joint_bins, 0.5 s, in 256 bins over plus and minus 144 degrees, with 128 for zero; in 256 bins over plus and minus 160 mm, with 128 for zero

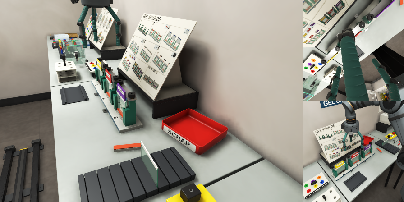R joints -22 9 24 86 -24 84 -11, 573 149 238, 0 0 -100, 0 -100 0, 128. Torso joints 751. Base. Camera 410 -627 399, 40 79 -47, 90 -44 2

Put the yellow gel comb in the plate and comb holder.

128 128 128 128 128 128 128 255 128 128 152 128
